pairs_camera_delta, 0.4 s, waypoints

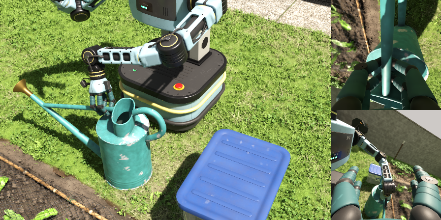R -334 -429 1478, 80 43 -42, -53 17 -83, 112, tips 19 -66 131, 19 66 131, -19 66 131, -19 -66 131. L -233 8 1524, 14 95 28, 54 -31 78, 0, tips 19 6 130, 19 -4 130, -19 -4 130, -19 6 131. Camera 1310, -3 -76 -65

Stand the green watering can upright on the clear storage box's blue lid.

R: position x=+1 y=-1 z=+0 rotation rx=-0.1 ry=-0.1 rz=+0.1 ring ring_x=+0 ring_y=+0 ring_z=+0 | L: position x=+7 y=-71 z=-67 rotation rx=-0.1 ry=-0.3 rz=+0.4 thumb thumb_x=+0 thumb_y=-21 thumb_z=-13 index index_x=+0 index_y=+30 index_z=-22 middle middle_x=+0 middle_y=+30 middle_z=-22 ring ring_x=+0 ring_y=-32 ring_z=-23
